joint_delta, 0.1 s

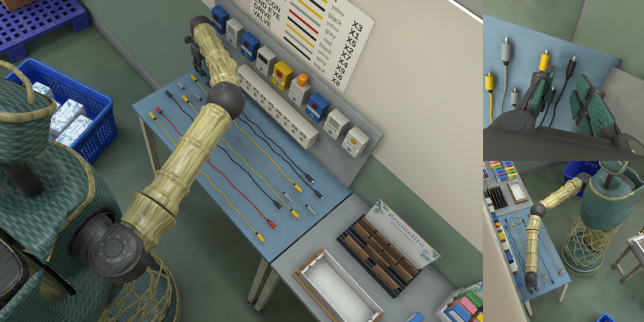R joints 97 -3 63 55 -69 -71 -23, 905 178 913, 4 0 -100, 97 -25 4, 35. Torso joints 689. Base. Camera -39 -597 2272, 43 24 -87, 58 -81 6

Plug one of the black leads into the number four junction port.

R499500498498500501506499
